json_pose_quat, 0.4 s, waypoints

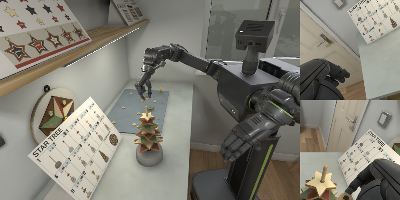R 562 19 306, -16 32 -93, 90 44 0, 8, tips 12 24 104, 13 53 105, 6 38 53, -8 35 47, -18 35 43. L 363 438 345, 0 0 -100, -100 0 0, 81, tips 13 10 103, 18 -89 104, 3 -90 105, -11 -90 102, -24 -88 86. Base. Camera 635 746 704, -11 -86 -49, -99 15 -5
{"right": {"position": [0.562, 0.019, 0.306], "rotation": [0.155, -0.520, -0.834, -0.095], "gripper": 0.008, "thumb": [0.012, 0.024, 0.104], "index": [0.013, 0.053, 0.105], "middle": [0.006, 0.038, 0.053], "ring": [-0.008, 0.035, 0.047], "little": [-0.018, 0.035, 0.043]}, "left": {"position": [0.363, 0.438, 0.345], "rotation": [0.001, 0.707, -0.707, 0.000], "gripper": 0.081, "thumb": [0.013, 0.010, 0.103], "index": [0.018, -0.089, 0.104], "middle": [0.003, -0.090, 0.105], "ring": [-0.011, -0.090, 0.102], "little": [-0.024, -0.088, 0.086]}, "base": [0.000, 0.000, 0.000]}

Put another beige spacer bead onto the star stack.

{"right": {"position": [0.570, 0.073, 0.355], "rotation": [0.156, -0.514, -0.838, -0.096], "gripper": 0.000, "thumb": [0.014, 0.037, 0.100], "index": [0.015, 0.041, 0.101], "middle": [0.006, 0.037, 0.054], "ring": [-0.008, 0.035, 0.048]}, "left": {"position": [0.363, 0.438, 0.346], "rotation": [0.000, 0.707, -0.707, 0.000]}}
